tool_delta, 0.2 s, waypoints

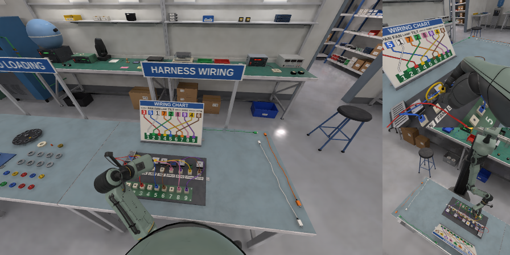R -266 635 427, -32 78 54, 88 3 47, 4, tips 19 39 149, 21 70 151, 9 54 76, -13 52 68. Base. Head -6 42. Camera 1580, 0 67 74, 100 0 0

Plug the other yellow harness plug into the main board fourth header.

R500500500500499499497t502508498i501492497m500500500r500500500 B492500489 E495500
